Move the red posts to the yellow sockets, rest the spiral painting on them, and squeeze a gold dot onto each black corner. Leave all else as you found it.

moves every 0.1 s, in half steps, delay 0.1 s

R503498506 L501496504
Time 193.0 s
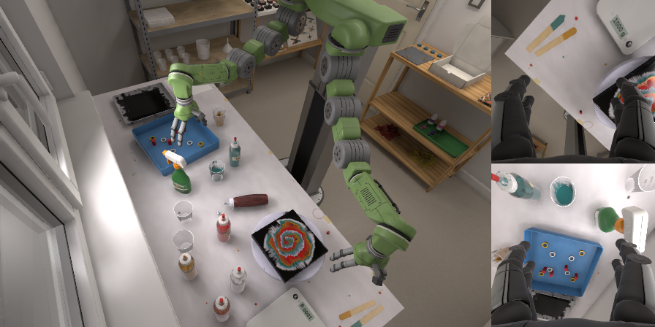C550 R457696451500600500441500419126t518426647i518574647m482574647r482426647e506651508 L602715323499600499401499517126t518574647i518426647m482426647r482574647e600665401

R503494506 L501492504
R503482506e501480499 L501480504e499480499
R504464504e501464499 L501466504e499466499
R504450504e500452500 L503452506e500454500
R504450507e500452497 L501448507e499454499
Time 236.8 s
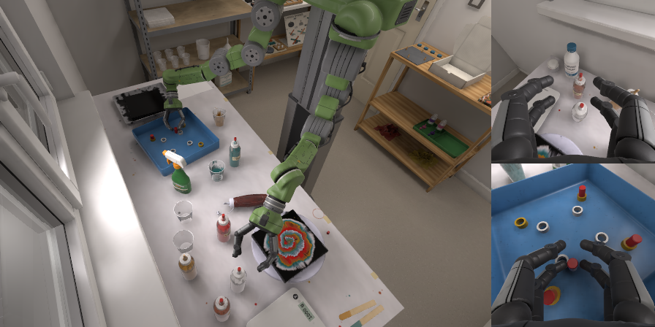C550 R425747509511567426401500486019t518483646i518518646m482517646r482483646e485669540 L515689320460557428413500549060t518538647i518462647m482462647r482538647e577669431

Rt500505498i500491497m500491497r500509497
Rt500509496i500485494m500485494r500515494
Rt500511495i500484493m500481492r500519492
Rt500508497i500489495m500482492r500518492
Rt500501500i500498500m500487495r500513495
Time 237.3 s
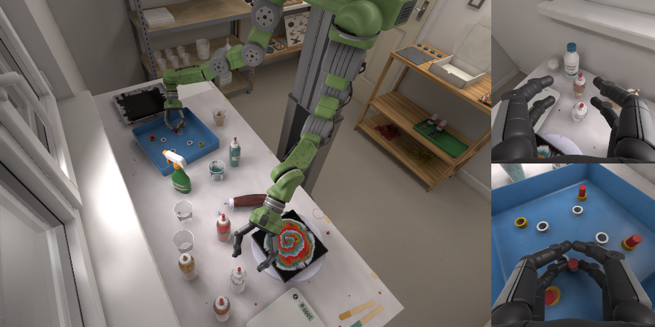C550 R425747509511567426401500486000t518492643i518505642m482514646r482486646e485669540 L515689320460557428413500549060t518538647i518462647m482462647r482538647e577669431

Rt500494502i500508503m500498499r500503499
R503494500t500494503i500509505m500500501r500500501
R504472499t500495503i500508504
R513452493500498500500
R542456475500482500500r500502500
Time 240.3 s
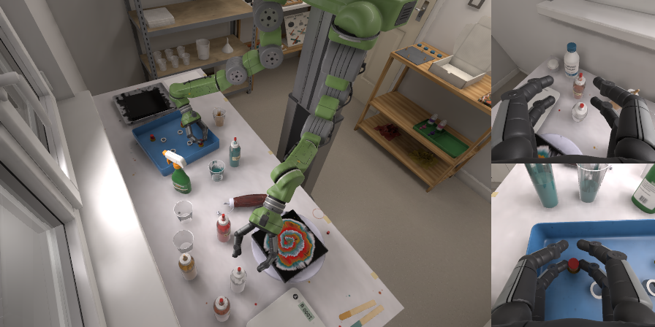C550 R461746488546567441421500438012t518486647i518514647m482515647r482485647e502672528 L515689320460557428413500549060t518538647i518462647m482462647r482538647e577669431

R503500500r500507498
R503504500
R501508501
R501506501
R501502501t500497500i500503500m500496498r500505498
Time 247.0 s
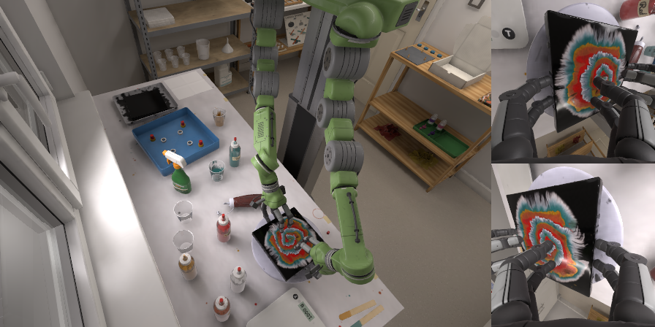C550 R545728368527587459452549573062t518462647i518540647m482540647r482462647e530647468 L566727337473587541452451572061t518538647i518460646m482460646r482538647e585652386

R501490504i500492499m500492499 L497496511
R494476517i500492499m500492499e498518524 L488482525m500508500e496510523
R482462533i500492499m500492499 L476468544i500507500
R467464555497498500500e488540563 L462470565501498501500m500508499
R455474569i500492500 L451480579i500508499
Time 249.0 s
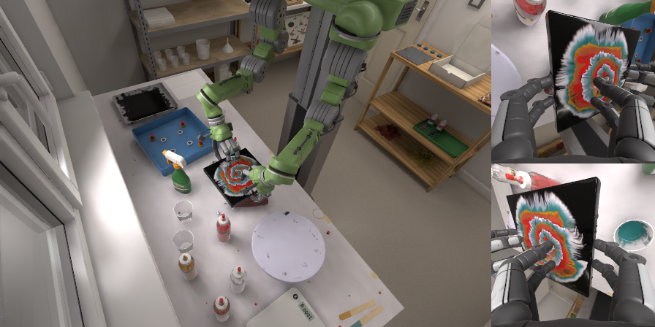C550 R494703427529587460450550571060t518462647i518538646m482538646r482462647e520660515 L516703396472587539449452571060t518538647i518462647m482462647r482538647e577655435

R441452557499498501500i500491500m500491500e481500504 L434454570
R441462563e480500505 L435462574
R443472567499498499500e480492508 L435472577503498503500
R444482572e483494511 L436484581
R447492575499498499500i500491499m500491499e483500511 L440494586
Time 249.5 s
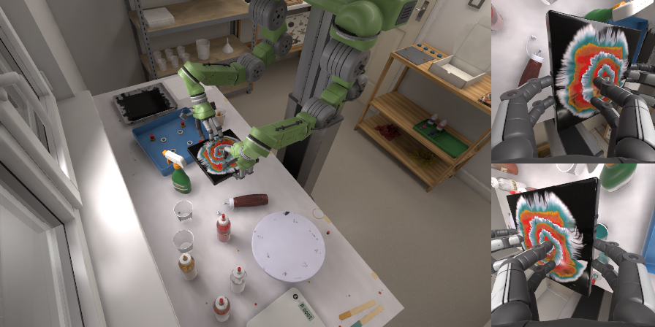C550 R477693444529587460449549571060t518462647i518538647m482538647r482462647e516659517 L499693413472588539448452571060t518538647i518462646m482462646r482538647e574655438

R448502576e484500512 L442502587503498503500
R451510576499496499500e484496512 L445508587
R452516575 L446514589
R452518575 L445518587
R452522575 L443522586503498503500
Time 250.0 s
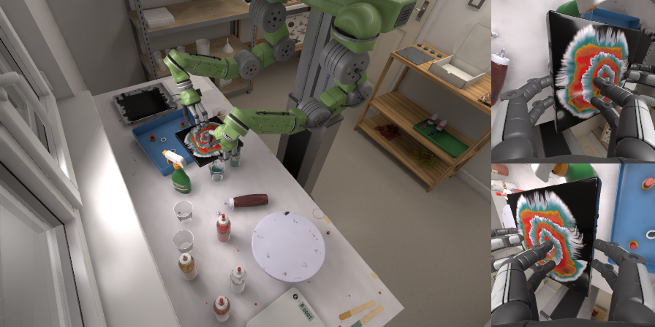C550 R462696465530587460448550570060t518462647i518538647m482538647r482462647e511659521 L485696435471588539448452570060t518538647i518462646m482462646r482538647e571660441

R449524572500498500500 L443524583
R445528567 L441526580
R443530565 L437528576503498503500
R440534562i500491499e453492511 L434530573
R439536557499498501500 L433534568m500510500
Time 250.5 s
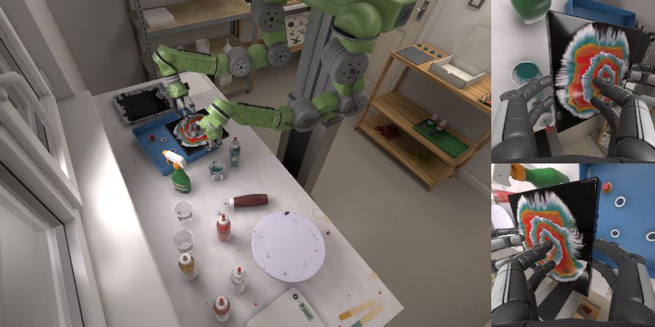C550 R446703484530587461448550569060t518462647i518538647m482538647r482462647e501657524 L469704454471588539446452569060t518538647i518462646m482462646r482538647e561662443

R439538555 L433536566
R439540555 L431536564504498504500
R437540553m500492499 L430534563m500510499
R439542552 L431536561501498504500i500509500
R443546548499498501500 L437540559501498504500
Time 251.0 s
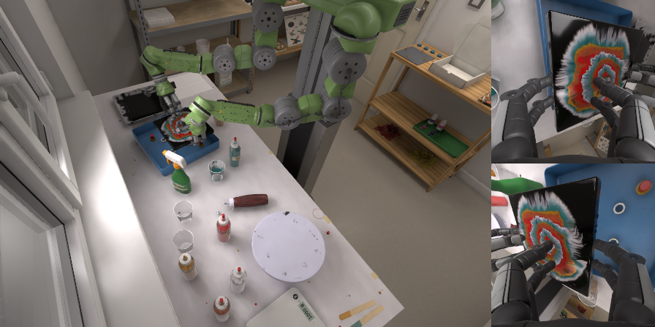C550 R427714500531587461447550569060t518462647i518538647m482538647r482462647e484658528 L451715469471587539446451569060t518538647i518462646m482462647r482538647e545662447

R450550541i500491499 L444544552
R468552527 L461546537
R487552512 L478548523i500508499
R501554501i500492499 L492550512
R507552496m500493499 L498546507
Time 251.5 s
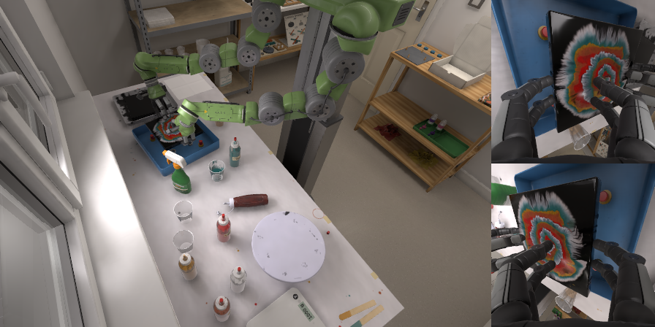C550 R417728508531587461446550568060t518462647i518538647m482537646r482462647e474661531 L441729478471587539446452569060t518538647i518462647m482462647r482538647e536663450

R509544495 L498538504
R507534496 L497528506
R504520496 L496514507
R507510496 Lm500509498
Ri500492499 L497496506
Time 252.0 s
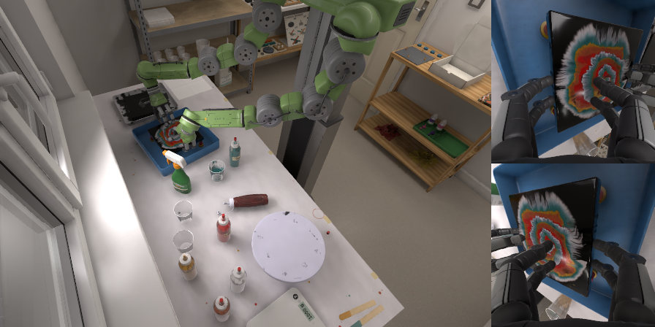C550 R416737508531587461446550568060t518462647i518538646m482538646r482462647e473664531 L441738478470587539446451568060t518538647i518462647m482462647r482538647e535664450

R509500495m500493500
Li500507499m500508499
hold
Rm500493500
hold
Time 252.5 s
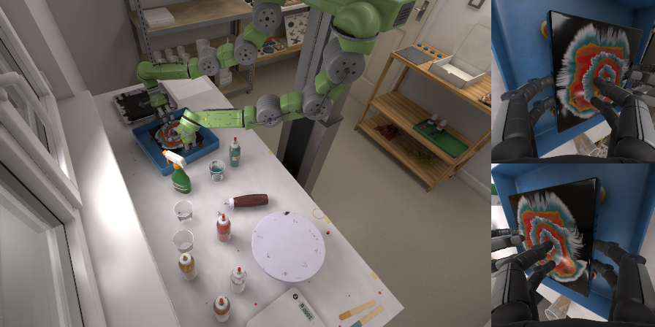C550 R417737508530587461446549568060t518462647i518538646m482538646r482462647e473664531 L441738478470587539446451568059t518538647i518463646m482463646r482538647e535665450

R506504492499498499500i500492499 L497498503501498501500m500507500
R505510490 L497504503i500506500
R506514492 L497508503503498503500
R504514493 L497506503
R506510495 L498506504
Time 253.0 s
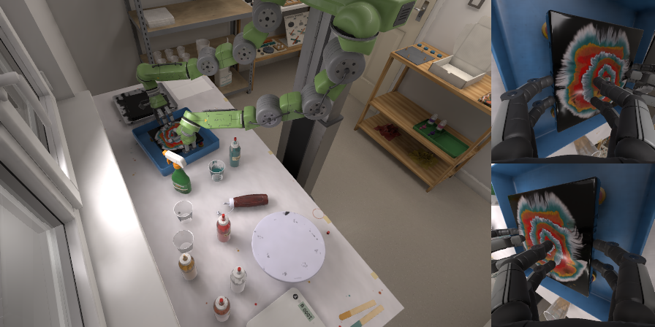C550 R416740508531587461446550568060t518462647i518538646m482538647r482462647e471663530 L441740478469587538445451568060t518538647i518462647m482462647r482538647e535665450

R507508496 L498502504
R504504502 L503500497
R498502507 L507500493
R494496511i500494500 L512496489m500506500
R492490512500498500500m500497499 L512490486i500502500m500503500
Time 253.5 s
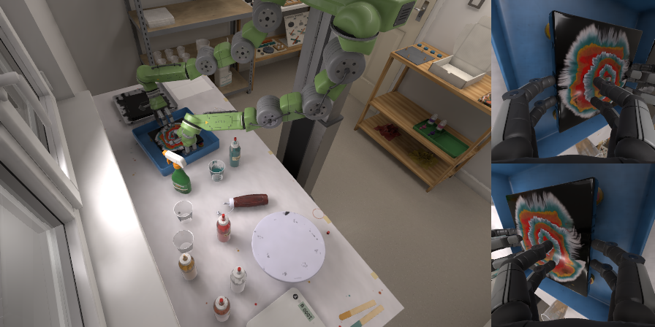C550 R415741509531587461446550568055t518462647i518533646m482534647r482462647e469662531 L441742477469587539445450567055t518538647i518467647m482467646r482538647e536666449

R495480513i500503501m500503500 L512480486i500497500m500498500
R498472510i500506501m500506501 L510472490i500495500m500494500
R500478506m500506501 L509480495i500495500m500494500
R501488501i500504500m500503500 L506490497
R503494500 Li500498500
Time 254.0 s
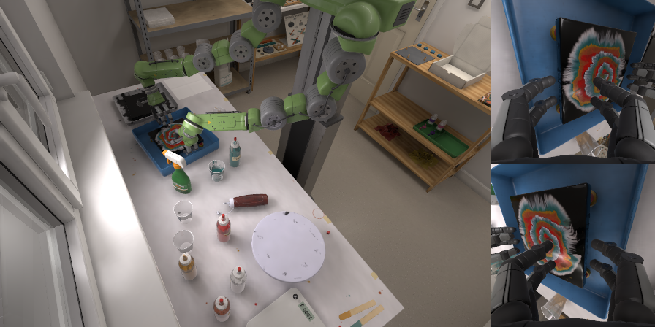C550 R413737511532587461445550567058t518462647i518536647m482537647r482462647e468660532 L443737474468587539445450567058t518538647i518464646m482464646r482538647e539666448

hold
Lm500499500
hold
hold
hold
R504496499
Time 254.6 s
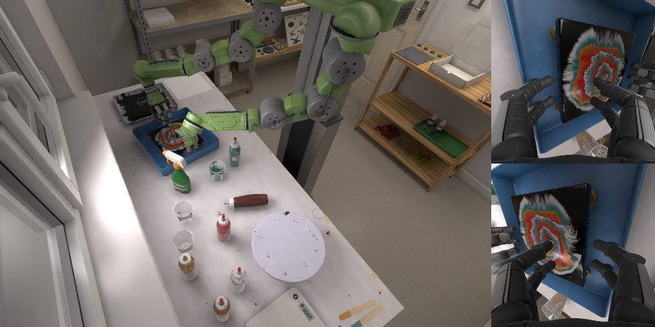C550 R413737511532587461445550567060t518462647i518538647m482538647r482462647e468660532 L443737474469587539445450567060t518538647i518462646m482462646r482538647e539666448

R506496497 L503498497
hold
hold
hold
R504482499 L504472499
R504470499 L507442493t500502500i500498500m500498500r500502500
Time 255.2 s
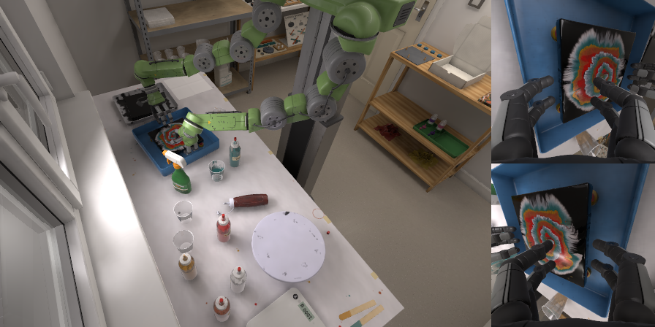C550 R413736511532587461445550567060t518462647i518538647m482538647r482462647e469660532 L443735474469587539445450567060t518538647i518462646m482462646r482538647e539666448

R506464500 L521426467499500501500
R507466499499500501500 L538428438497498500500i500498500
R514470495494498505500 L550438415496498501500
R521476494490494510500 L556450401494498503500
R527480494488492514500 L560464395493498504500
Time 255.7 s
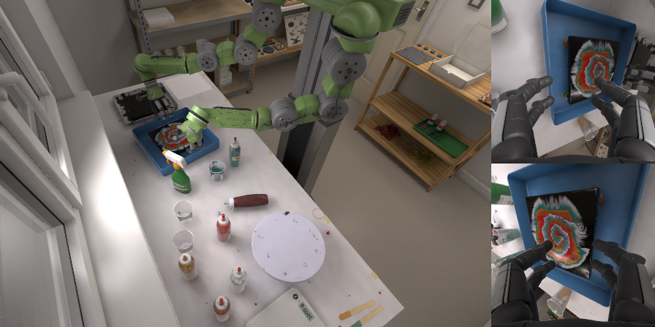C550 R416728510529586458442550564060t518462647i518538647m482538647r482462647e474660532 L453718457466587536445451568063t518540647i518460646m482461646r482539647e551664443

R527482494487490515500 L560472392490498504500e552508479
R527484494485490516500 L562478390488498505500
R527486494484490515500e542524504 L559478390487496507500
R529488492484492515500e541526503 L562480390486496505500
R527488494484492515500e541524503 L562482390486496505500
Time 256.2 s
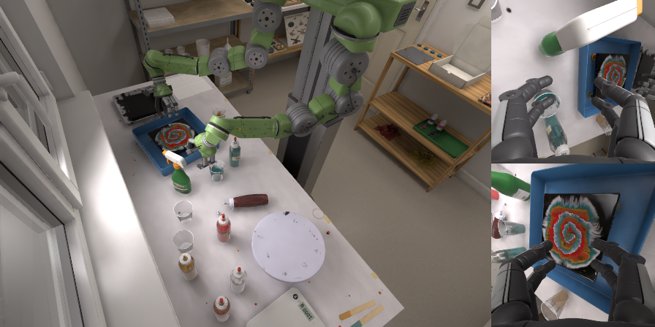C550 R421724508521584450431549553060t518462647i518538647m482538647r482462647e484665533 L467712431461588527446454571063t518540647i518460646m482461646r482539647e563665440

R527488494485490516500 L562482390486494505500
R529488492485490516500 L562482390484494507500
R527488491484490515500 L563482389483494508500
R527488491485490514500 L565484390483494508500
R529488492487490515500 L566484392483496508500
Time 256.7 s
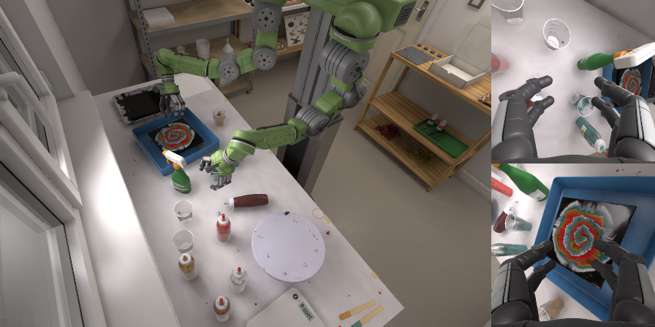C550 R429721506513578439419543539060t518462647i518538647m482538647r482462647e497671534 L484706399453588511445461574063t518540647i518460646m482461646r482539647e574665438

R529488492485492516500 L567484393483496508500
R529488492484492515500 L570486393483494508500e516512491
R527488494484490515500 L572488395483492508500
R527490494484490515500 L574488398481492509500
R526488492485490516500 L578488402481494509500
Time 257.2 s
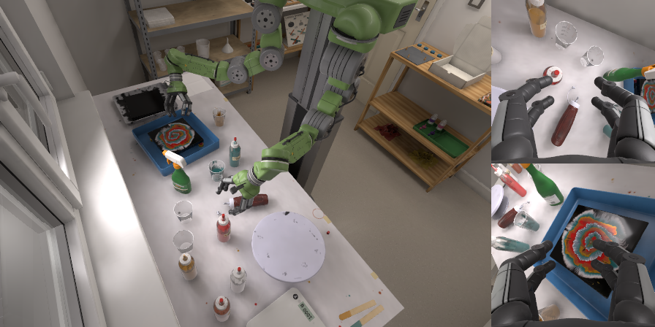C550 R435718504508572431411536527060t518462647i518538647m482538647r482462647e505675534 L501703373447585497444467576063t518540647i518460646m482461646r482539647e578667436

R527490494485490516500 L584492408481494509500
R527490494484490515500 L588494410478492509500
R527490494484490515500 L593494415477492511500
R526488492485490516500 L598492420476492512500
R527488494485492516500 L602492427476490512500
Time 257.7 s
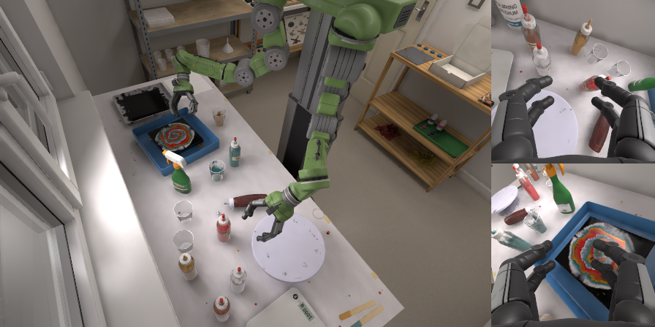C550 R442715502504561421404523514060t518462647i518538647m482538647r482462647e515677533 L526700347439575477442477579063t518540647i518460646m482461646r482539647e583670434

R527490494484492515500 L604492430474490513500
R527490494484490515500 L604490433470490515500
R526490492485490516500 L604490433468488516500
R526490492485490516500 L603490431465488519500
R527490494484490515500 L601488430464486520500
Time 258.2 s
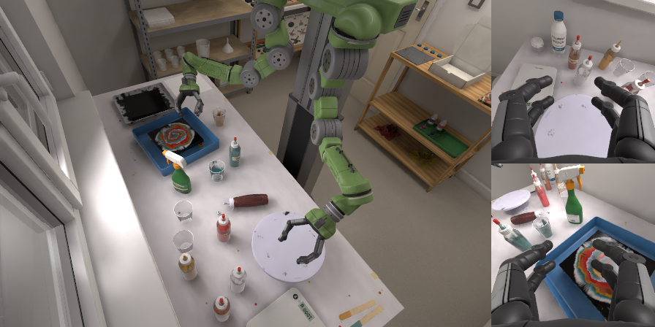C550 R449712499502550413401510503060t518462647i518538647m482538647r482462647e521679532 L554697327432556453438490578063t518540647i518460646m482461646r482539647e588674432

R527490494484490515500 L594488428463486519500
R524490494487490515500 L586488431463486519500
R514492498493494510500 L554492458476490512500
R506496500 L520496487
hold
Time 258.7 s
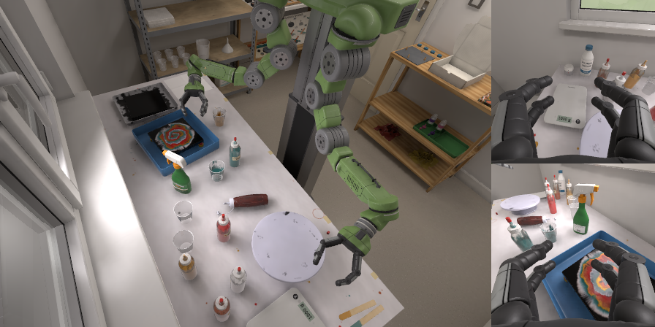C550 R454709498503542409400500497060t518462647i518538647m482538647r482462647e525679531 L572694313431534436432500573063t518540647i518460646m482461646r482539647e592677427

R500502503499500499500
hold
L499500501
R499500501
R497502503
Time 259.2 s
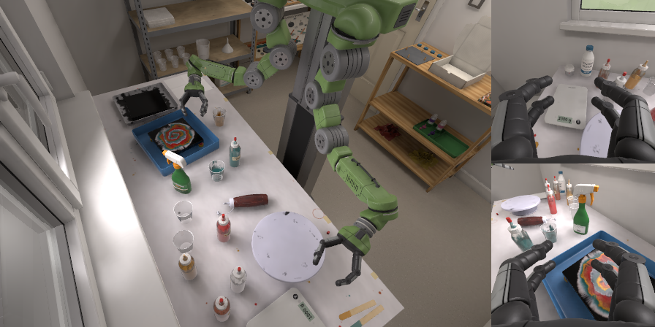C550 R454710498503542409400500497060t518462647i518538647m482538647r482462647e525679531 L571694313432534435431500573063t518540647i518460646m482461646r482539647e592677428

hold
hold
hold
B501500498
B502499488
B504498473
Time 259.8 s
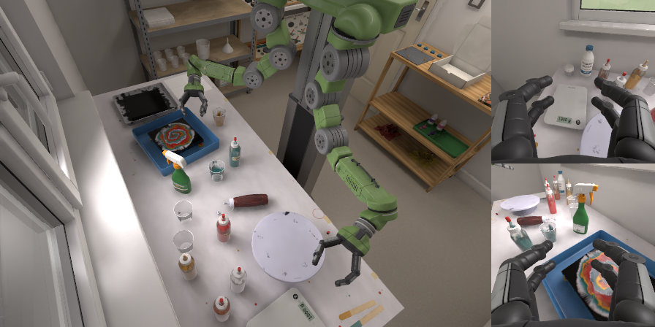C550 R453710500502542409400500498060t518462647i518538647m482538647r482462647e524679532 L569694313431534436432500574063t518540647i518460646m482461646r482539647e591677427

B506497458
B509496446
B510496437
B511495431
B511495429
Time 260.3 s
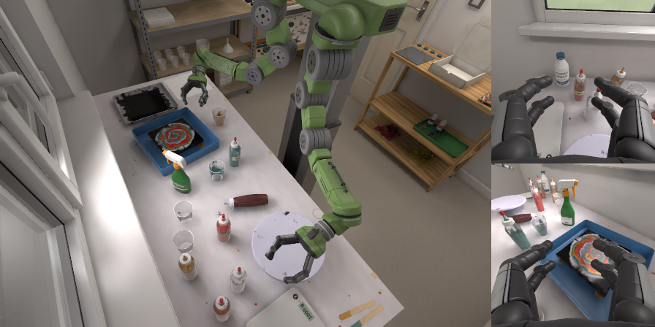C550 R451710521486542410401500516060t518462647i518538647m482538647r482462647e526679539 L531694317421534450447500585063t518540647i518460646m482461646r482539647e576677425

B510495431
B509495437
B508496446
B506497459
B504498473
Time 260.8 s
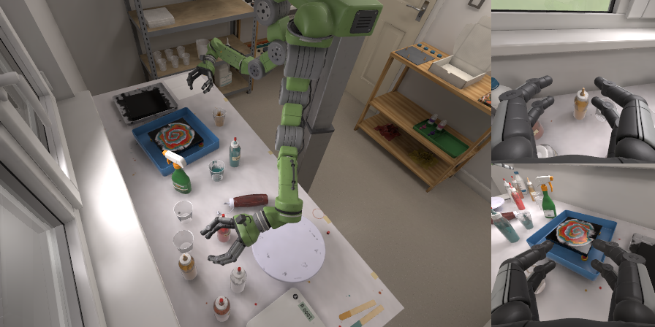C550 R453710550464542416408500539060t518462647i518538647m482538647r482462647e532679550 L482694333411534470469500595063t518540647i518460646m482461646r482539647e550677427

hold
hold
hold
hold
hold
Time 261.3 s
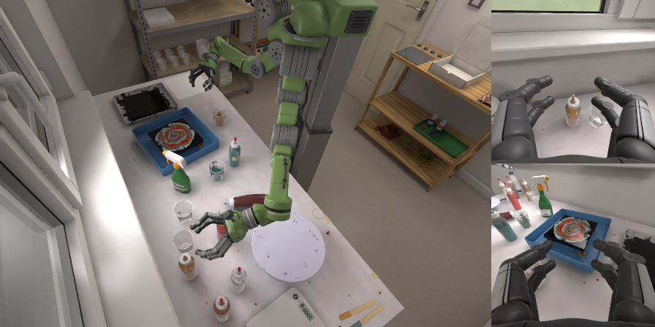C550 R454710552463542417409500541060t518462647i518538647m482538647r482462647e532679551 L479694334410534472470500596063t518540647i518460646m482461646r482539647e548677428

L500498503
hold
hold
hold
hold
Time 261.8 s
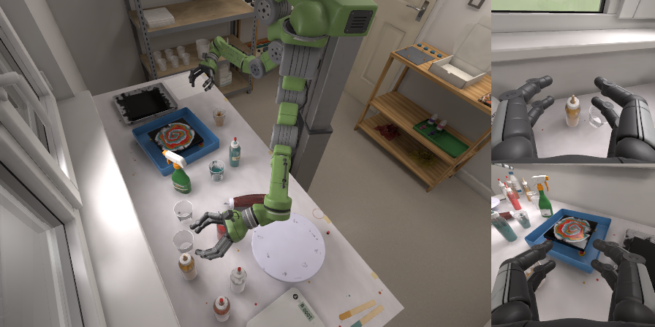C550 R454710552463542417409500541060t518462647i518538647m482538647r482462647e532679551 L478694335410534472470500596063t518540647i518460646m482461646r482539647e548677428

R506514500e501490499 L501536501e500494500
R507528499e503496497 L500576500e500492500
R507534499 L499594501
R507532499 L499592501500500500500
R506518500 L501588501
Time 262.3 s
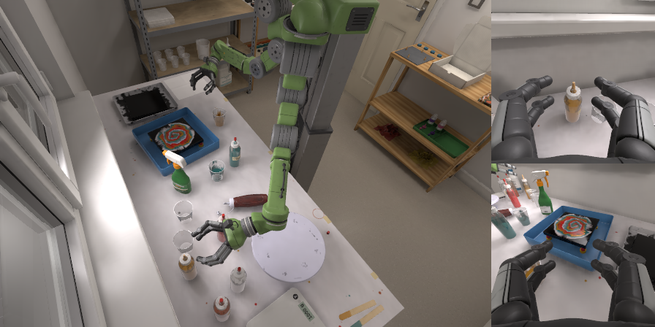C550 R455716552463542417409500541060t518462647i518538647m482538647r482462647e533679551 L478710334410534473471500596063t518540647i518460646m482461646r482539647e548677427

L501582501500500500500
R501500501 L501564501
R501500501 L501546501500500500500
L501536501
L501530501
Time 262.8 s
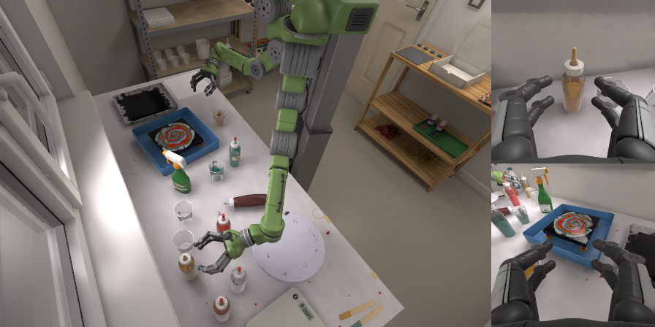C550 R455717552463542417409500541060t518462647i518538647m482538647r482462647e533680550 L478729334410534473471500596063t518540647i518460646m482461646r482539647e547681423

L501520501
L501508501
hold
hold
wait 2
L501498504
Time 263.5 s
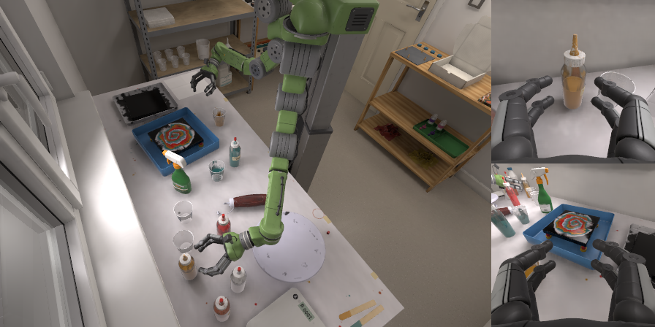C550 R455717552463542417409500541060t518462647i518538647m482538647r482462647e533680550 L478731334410534473471500596063t518540647i518460646m482461646r482539647e547681422

hold
hold
hold
L483520497
L465540492
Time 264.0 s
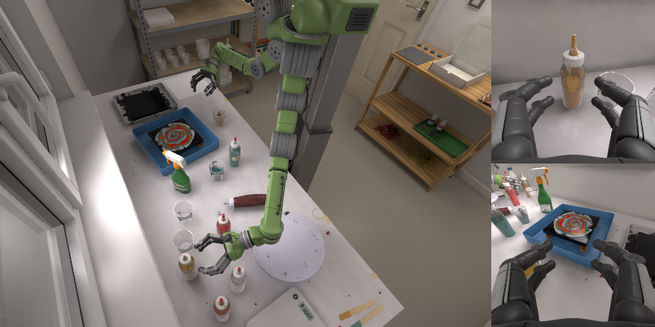C550 R456717552463542417409500541060t518462647i518538647m482538647r482462647e533680550 L477732335410534473471500596063t518540647i518460646m482461646r482539647e547681422

L457544489
L458540487
L466528490
L475514493
L487504498
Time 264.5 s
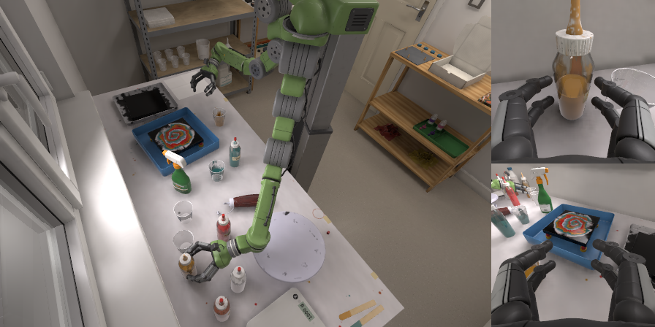C550 R455717552463542417409500541060t518462647i518538647m482538647r482462647e533679550 L467742332410534473471500596063t518540647i518460646m482461646r482539647e541680412

hold
hold
Lt500497500i500503500m500503500r500497500
Lt500491500i500508500m500508500r500492500
Lt500488500i500512500m500512500r500488500
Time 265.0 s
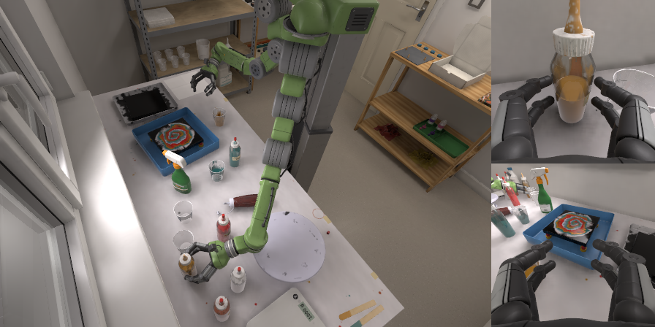C550 R455717552463542417409500541060t518462647i518538647m482538647r482462647e533679550 L466743331410534473471500596057t518536647i518463646m482463646r482537647e540680411

Lt500496500i500504500m500504500r500496500
Lt500497499i500506499m500506499r500494499
Lt500498499i500505499m500506499r500493498
Lt500495499i500508499m500508499r500491498
Li500507499m500508499
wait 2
L501472501
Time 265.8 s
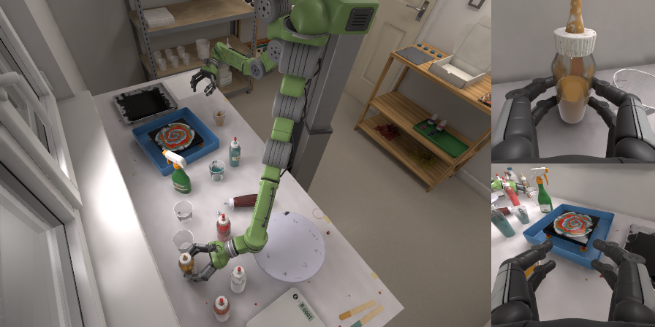C550 R455717552463542417409500541060t518462647i518538647m482538647r482462647e533680550 L466743331410534473471500596044t518530646i518470646m482469646r482532646e540680411

L501446501
L501420501
L503408503
L501402507
L501404516499502501500
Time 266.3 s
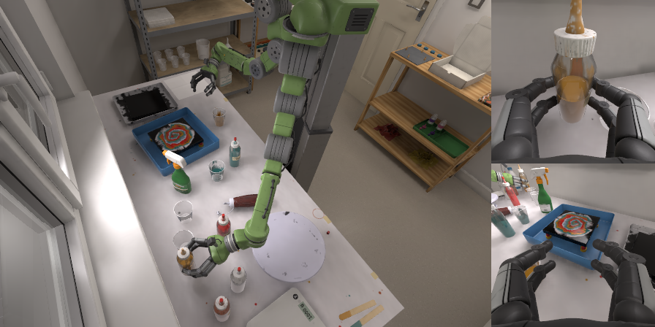C550 R455717552463542417409500541060t518462647i518538647m482538647r482462647e533679550 L466728331410535473471500596044t518530646i518470646m482469646r482532646e542679418

L502402534489510502500
L502400555476520503500
L505404575470526503500
L504408586467528503500
L497420593463530502500
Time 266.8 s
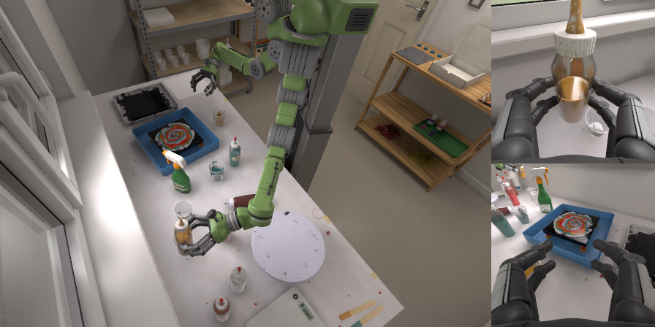C550 R455717552463542417409500541060t518462647i518538647m482538647r482462647e533680550 L466700345407530480484516597044t518530646i518470646m482469646r482532646e547677433

L490436597460534499500
L484456589461536490500
L482472577458536482500
L476484574454536477500
L472490575454536477500
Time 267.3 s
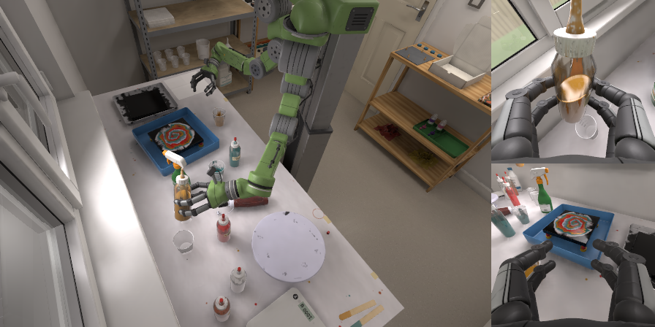C550 R455718552463542417409500541060t518462647i518538647m482538647r482462647e533680550 L463687366406534495512547587044t518530646i518470646m482469646r482532646e548676441

L470490577456536476500
Re500498500 L469488578456536476500e497500506
L466484581452536484500
L462482585452536493500
L460478586452536498500
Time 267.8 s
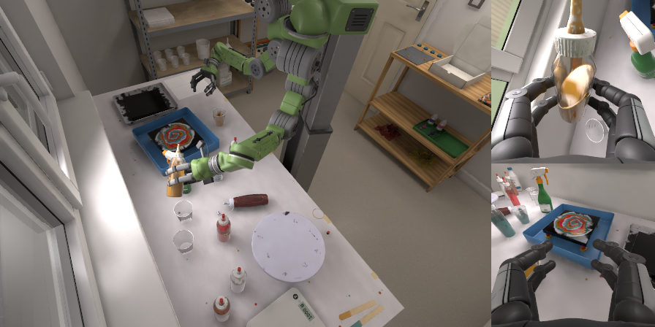C550 R455718552463542417409500541060t518462647i518538647m482538647r482462647e533679550 L454685387415553505548572551044t518530646i518470646m482469646r482532647e549676444

L459474588450536503500
L457476589450536503500
L459482591450534503500
L464490591450532505500
L467500594447532508500
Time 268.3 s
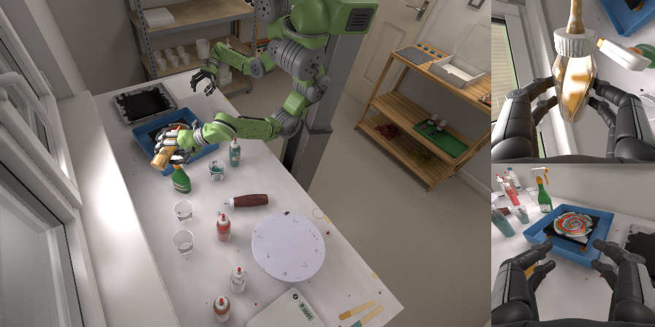C550 R455718552463542417409500541060t518462647i518538647m482538647r482462647e533679550 L442680411418556506556583496044t518530646i518470646m482469646r482532647e551677448

L471510595447530511500
L475518597449530512500
L481526597449530512500
L484536594450530511500
L488552596452528510500
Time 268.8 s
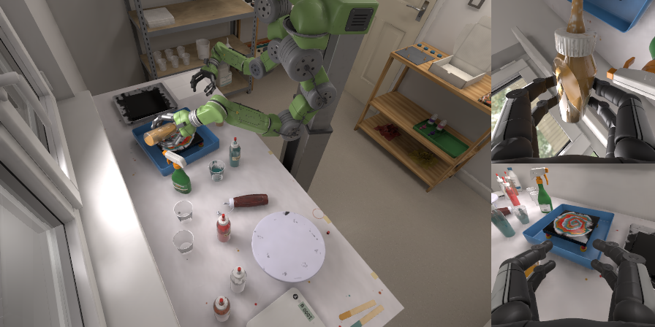C550 R455718552463542417409500541060t518462647i518538647m482538647r482462647e533679550 L433684437414551502541571443044t518530646i518470646m482469646r482532647e557681449

L494568599454528510500
L502578599456528508500
L508578596456526508500
L515572592463526510500
L522560588473526512500
